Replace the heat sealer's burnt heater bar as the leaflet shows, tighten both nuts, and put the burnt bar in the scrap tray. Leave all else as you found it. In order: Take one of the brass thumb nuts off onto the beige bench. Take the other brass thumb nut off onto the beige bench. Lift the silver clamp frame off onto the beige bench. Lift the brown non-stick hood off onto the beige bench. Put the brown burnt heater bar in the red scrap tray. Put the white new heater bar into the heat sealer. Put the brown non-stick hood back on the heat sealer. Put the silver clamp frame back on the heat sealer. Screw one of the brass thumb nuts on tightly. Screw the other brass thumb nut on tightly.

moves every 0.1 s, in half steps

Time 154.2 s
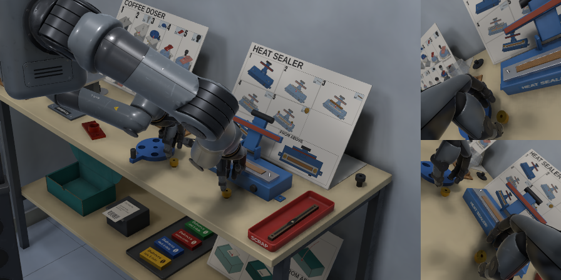C530 R514736610500600500530500595040t517519623i526575625m506575624r487540567e502636514 L476736647500600500471500404040t517481624i526425625m506425624r487460567e383681652

R500510502500496500500 L500508502500496500500
R500504500500498500500 L500504500
R500500500
hold
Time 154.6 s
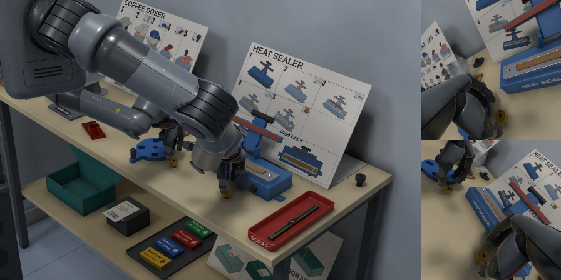C530 R514737610500600500527500596040t517519623i526575625m506575624r487540567e502637515 L476738647500600500473500404040t517481624i526425625m506425624r487460567e383682652

hold
L500500500
hold
hold
R500498500
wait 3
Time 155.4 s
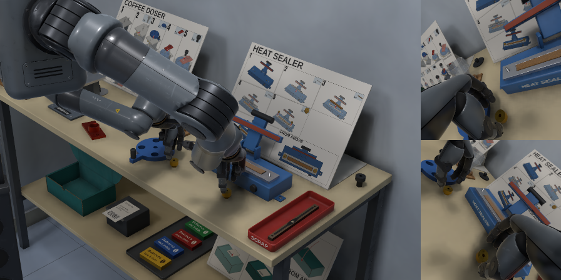C530 R514737610500600500527500596040t517519623i526575625m506575624r487540567e502637515 L476738647500600500473500404040t517481624i526425625m506425624r487460567e383682652

R500508500 L500510500
R500518500 L502520500
R500526502 L502526500
R500530502 L500530500
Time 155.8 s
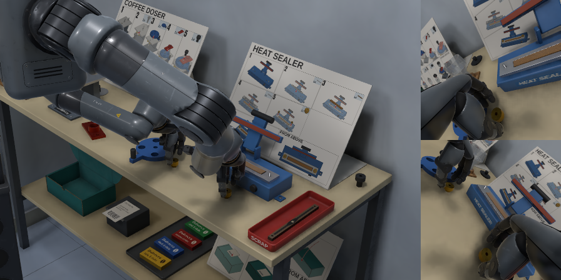C530 R514741611500600500527500596040t517518623i526575625m506575624r487540567e501639516 L476741647500600500473500404040t517481624i526425625m506425624r487460567e384682651

R500526500 L500528500
R498518498 L500520500
R500508500 L500510500
hold
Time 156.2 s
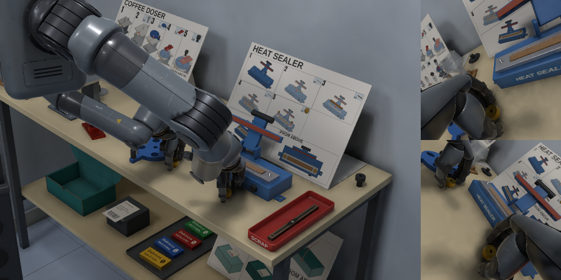C530 R514745611500600500527500596040t517518623i526575625m506575624r487540567e499643517 L476746647500600500473500404040t517481624i526425625m506425624r487460567e385682651

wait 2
Rt500506500i499494500m500495500 Lt500494500i499506500m500505500
Rt500511500i499488500m500490500 Lt500488500i499512500m500511500
Rt500511500i499488500m500489500 Lt500488500i499513500m500512500
Rt500509500i499494499m500490500 Lt500495500i499507500m500505500
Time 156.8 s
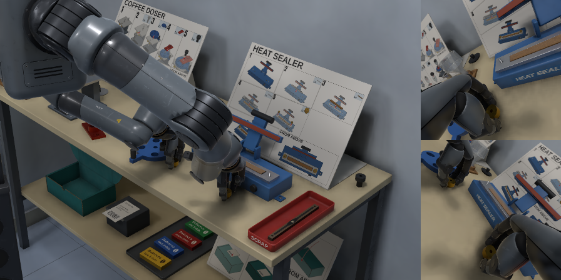C530 R514745611500600500527500596022t517527623i525565625m506567624r487540567e499643517 L476746647500600500473500404021t517472624i525435625m506434625r487460567e385682651

Rt500502500i500496499m500496500 Lt500501500i500501500m500505500
Rt500501499m500500499 Lt501493498i500506498m500502499r500500499
Rt501508497i499493498m500497498r500500497 Lt502485495i499509497m500505497r500500497
Rt501513496i499492498m500495498 Lt502479493i499511496m500507496
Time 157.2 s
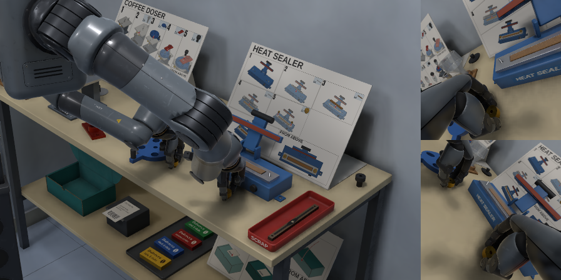C530 R514745611500600500527500596019t517528623i525563624m506564624r487540566e499643517 L476746647500600500473500404017t517471624i525436625m506438624r487460565e385682651

R500496500r500500497 L500496500t502481494r500500497
R498490500r500500497 L500490500i499513496r500500497
R500480500t502513497i499492498m500494498r500500497 L498480500t502488497i499510498m500504499r500500497
R500468500r500500497 L498468500r500500497e499498508
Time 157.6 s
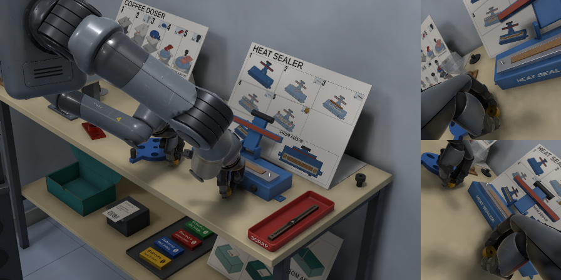C530 R514743611500600500527500596017t517529623i525563625m506563624r487540562e500641516 L476744647500600500473500404016t516470623i525436625m506438623r487460561e384682651

R500466500t502514496r500500497 L500466500r500500497
R500474498 L502472500
R500484500r500501497 L500484500t502485495i499510496m500505498r500499498
Lt503483495i499511496m500506498
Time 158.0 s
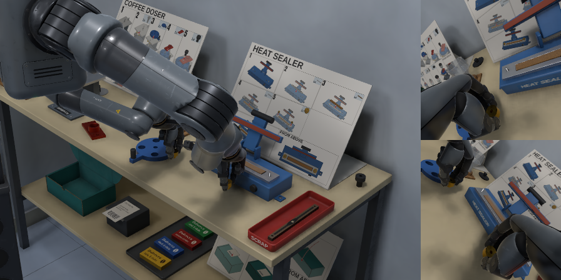C530 R514737611500600500527500596017t517530623i525563625m506563624r487540559e501637515 L476738647500600500473500404017t516470623i525436625m506438624r487459558e384682652

Lt503481494i499512496r500499499
Ri499491497r500501499 Lr500499499
Lr500499499
R500494500500496500500 L500496500500496500500m500506497r500499499
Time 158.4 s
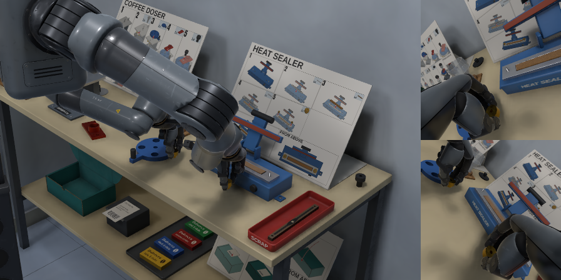C530 R514737611500600500527500596017t517530623i525562625m506563624r487542557e502637515 L476738647500600500473500404016t516470623i525436625m506438624r487458557e384682652

R500482500500486500500 L500488500500492500500
R502474500500478500500 L500478500500486500500
R504470499498470500500 L500470500500480500500
R506468501498466500500t502515495m500493497r500501499 L502468502500474500500
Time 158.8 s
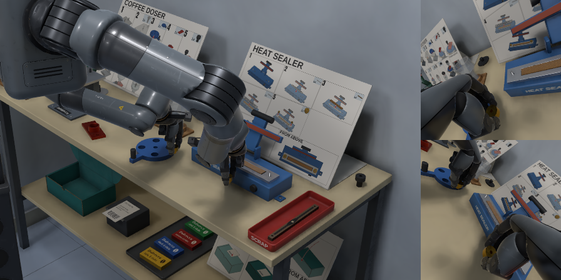C530 R514732611500600500512500599017t517530623i525562625m506563624r487542557e506628518 L476734647500600500483500401016t516470623i525436625m506438623r486457556e385682649

R513468504500466500500t502517495i499490497m500492497 L507470503500472500500
R517474505500466502500 L511472506500472502500
R521480505498466502500 L515476508500474502500
R527484506498466500500 L520482509500474500500
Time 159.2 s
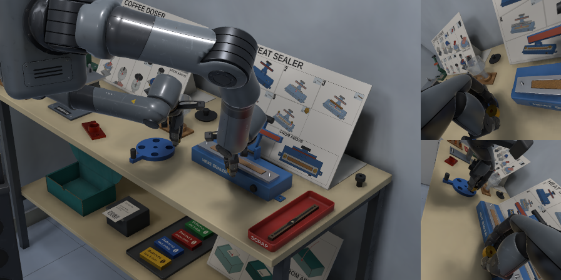C530 R517727611500600500486500599017t517530623i525562625m506563624r486543556e511614528 L478728648500600500504500400016t516470623i525436625m506438623r486457556e392683643

R532488509500464500500e508470561 L524488510500472500500
R534494510500464500500e503488556 L528492511500472500500
R536498510498466500500e501500557 L533496513500474500500
R538498510498466500500e498510549 L535498514500474500500e555490499
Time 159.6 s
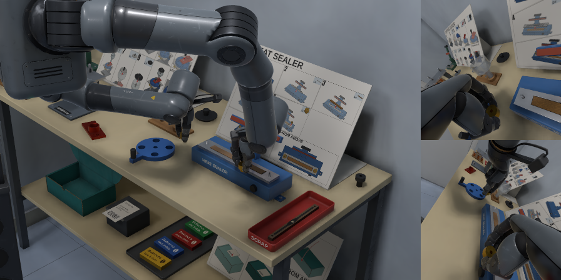C530 R525725613500600500460500592016t517530623i525562625m506563624r486543556e512610541 L484726650500600500524500403016t516470623i525436625m506438623r486457556e402682639

R540498509500466500500e497522541 L535498514500474500500e557484511
R540498511500466500500e494534537 L535498516500472500500e557482513
R538500512498466500500e490546538 L535498516500472500500
R538500512498466500500e485552541 L537500516500474498500
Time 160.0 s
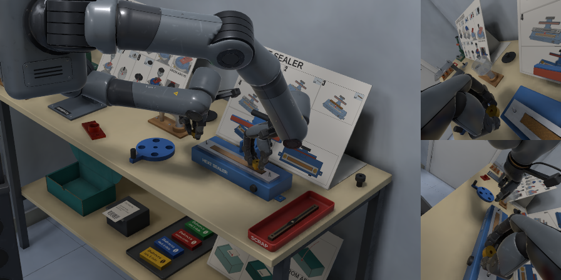C530 R533725615500600500440500580016t517530623i525562625m506563624r486543556e511617549 L491726653499600500542501409016t516470623i525436625m506438623r486457556e415678640

R538502510500466500500e479564542 L535504514500474498500
R536508508500470500500e467574544 L528506511500478500500
R527512506498478500500e459578547 L517508507500486500500
R513506508500486498500e467560534 L509506503e515492506
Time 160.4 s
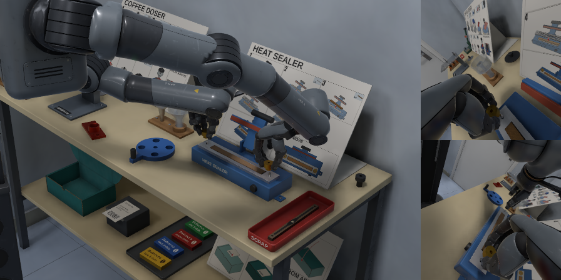C530 R540726617500600500423500564016t517530623i525562625m506563624r486543556e505633560 L498727656499600500557501418016t516470623i525436625m506438623r486457556e424674638

R505500505500494498500e484526513 L502502502500498500500e505498507
R502498500e496504503 Le501500504
hold
hold
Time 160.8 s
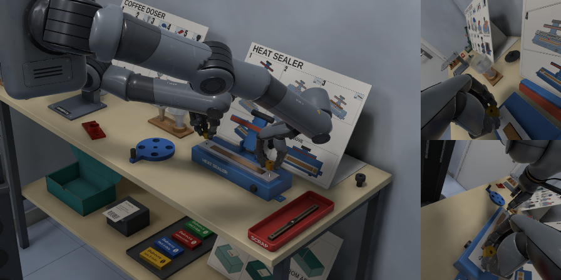C530 R542727617500600500420500560016t517530623i525562625m506563624r486543556e503637561 L499728656499600500559501419016t516470623i525436625m506438623r486457556e425674639

Li499513495m500505498
hold
hold
Re498508498
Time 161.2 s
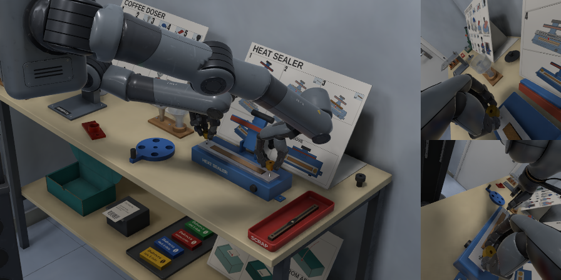C530 R542727617500600500420500560016t517530623i525562625m506563624r486543556e503636561 L499728656499600500558501419016t516470623i525436625m506438623r486457556e425674639

hold
R502504498e488518504 L500502500
R502508498 L500506500e499498508
R498510498e484522511 L500510500e500498512
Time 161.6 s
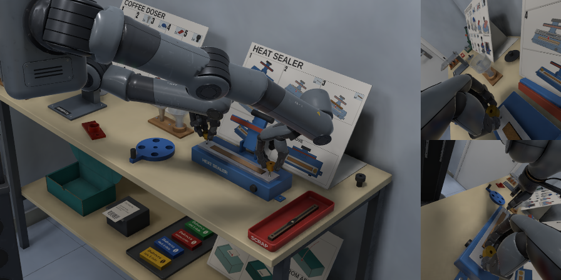C530 R542728617500600500420500560016t517530623i525562625m506563624r486543556e500641562 L499728656499600500558501419016t516470623i525436625m506438623r486457556e425674640

R500510500e493508507 L500510500e500500512
R500508500e501496504 L500510498e502500510
R500508498e506490499 L500510500e500498510
R498510498e502492498
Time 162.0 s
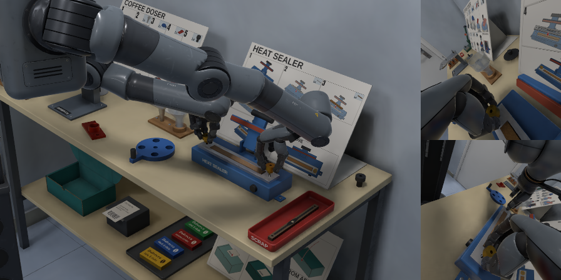C530 R542729617500600500420500560016t517530623i525562625m506563624r486543556e500640563 L499731656500600501558501419016t516470623i525436624m506438623r486457556e425673642

Re500498498
R497508496500500500500e500502498
R497508496e498502498
hold
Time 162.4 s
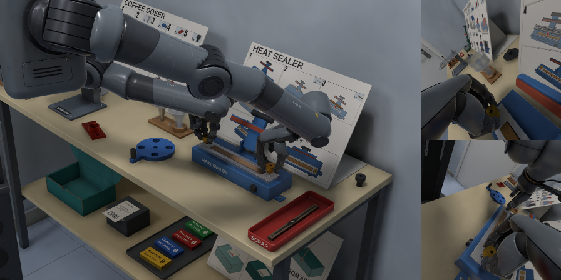C530 R542729617501600500420500560016t517530623i525562625m506563624r486543556e500640563 L499731656500600501559501419016t516470623i525436624m506438623r486457556e425673643

hold
R495506497498506502500e502506489
R500500498498512502500e506498477
R501496496500518500500
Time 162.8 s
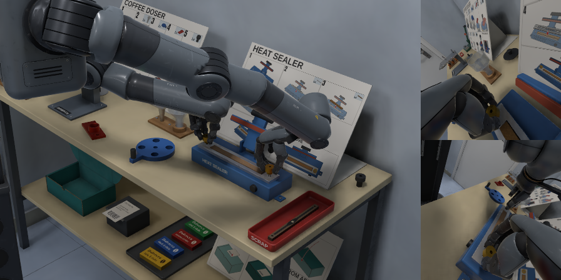C530 R542730617500600499423500564016t517530623i525562625m506563624r486543556e501640561 L499731656499600500558501419016t516470623i525436624m506438623r486457556e425673642

R502490498502520498500e533462456 L500500500
R498496498502514498500
R498504498
R500510500t503511497i499492498m500495498
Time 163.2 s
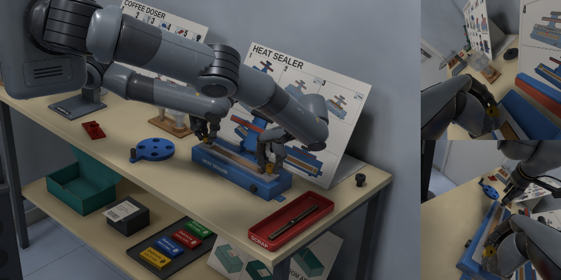C530 R542729617501600500430501571016t517530623i525562625m506563624r486543556e505635555 L499731656499600501558501419016t516470623i525436624m506439623r486457556e425673642

R500514500t503512497
Rt502511497
hold
Rt502514496i499491497m500494497
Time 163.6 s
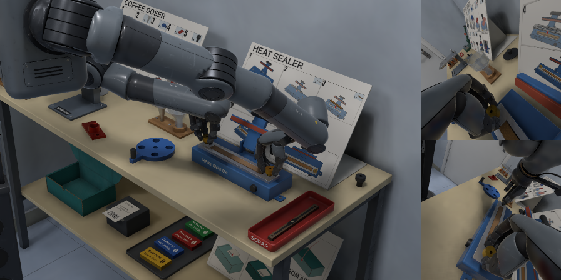C530 R542731617501600500430500571017t518529623i525563625m506563624r486543556e504637556 L499731656499600500558501419016t516470623i525436624m506439623r486457556e425673642

Rt502516495m500493497
R500502498500506500500t502518494i499489496m500492496 L500498498500506498500t504480494i499513496m500505499
R500504498500538500500m500492497 L500498498500538498500e472510539
R500502498500570500500t502519494e530466416 L500498498500572500500i499514496
R500502500502588500500 L500500498500592502500m500505498
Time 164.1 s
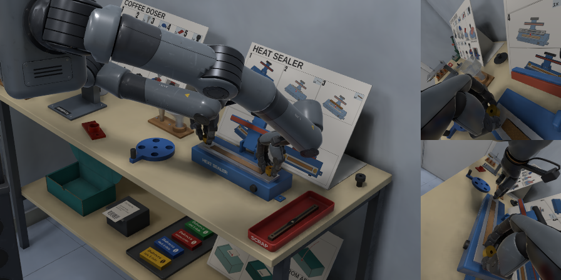C530 R542731617500600499451501587016t517530623i525562625m506563624r486543556e507633547 L499731656500600500534500406016t518470623i525436625m506439624r486457556e420675650

R502502500502596500500 L500502498500600500500
R502502500502600500500 L497502496500602498500
R504502499502600500500 L497502496500602500500
R504502499502600500500 L499502496500604500500e438470592
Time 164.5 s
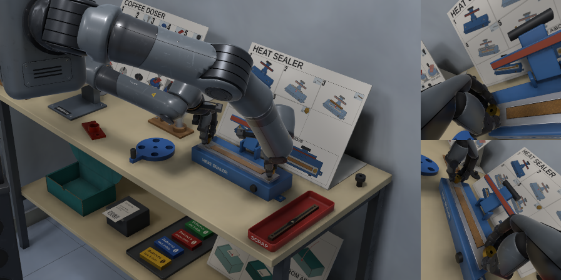C530 R542731617500600500522500598016t517530623i525562624m506563624r486543556e510625533 L499731657500600501460501408016t518469623i525435625m506438624r486457556e405675667

R506502497502600498500e509468515 L499504494498604500500
R506502497500600498500 L497504494498602500500t501483494i499517494m500507497
R505502495500600498500 L497504494498602500500e474438584
R507502493500600498500 L497504492498604500500
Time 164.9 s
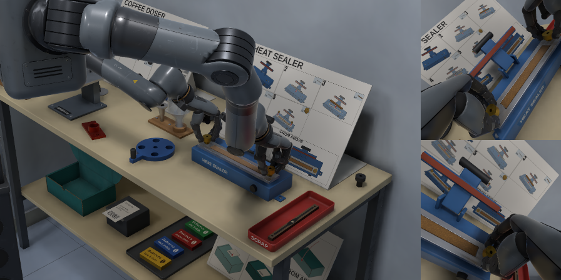C530 R542731617500600500577500564016t517529623i525562624m506562624r486543556e511621538 L499732657500600501411501455016t517468623i525434625m506437624r486457556e396664687

R507502493500600498500 L497504492498602502500
R505502491500596498500e490528548 L496504490496596503500
R505502491498586498500e488526551 L496504490496588503500
R503502491498574498500e485530545 L494504491496576503500t506483494i499515495m500509497
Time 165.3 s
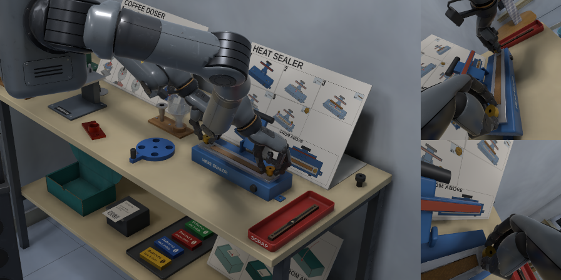C530 R542731617500600501600500497016t517529623i525562624m506562623r486543556e509626548 L499732658500600501404500528016t514468623i525436625m506436624r486457556e404645701

R501502492498552498500e487524533 L495504493498550502500
R503502491500530500500e493512519 L495504493498528502500
R501500492500522500500 L492504491498522502500t506481494i499514496m500507498
R501502492500522498500 L492504491498520502500e556450497
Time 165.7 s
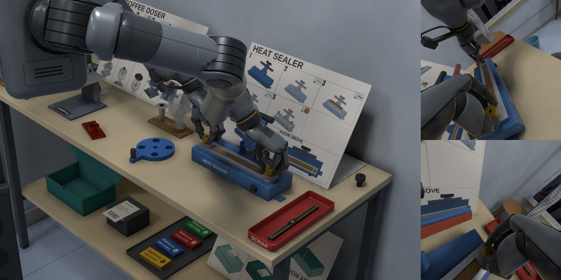C530 R542731617500600501592501462016t518529623i525562624m506561623r486543556e508630553 L500732658501600500421501561016t515469623i525436625m506437624r486457556e415631704

R501502492498522498500 L492506489499520504500e561444492
R501502492498522500500 L492506491501520504500e564444485
R501502492500520500500 L493506497503520504500e556456482
R501502492500520500500 L493506495501520504500e534480486
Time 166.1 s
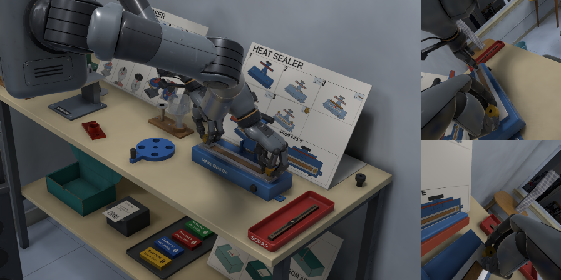C530 R542731617500600500585500448016t518529623i525562624m506561623r486543556e506631556 L500732658502600500431501573016t516470623i525436625m506438624r486457556e427619702

R501502492500520500500 L493506493501520504500
R501502492500534498500 L495506493501534504500e486542498
R501502494498554498500 L495506495501556504500t506481494e490560489
R499502494498568500500 L495504495501572504500
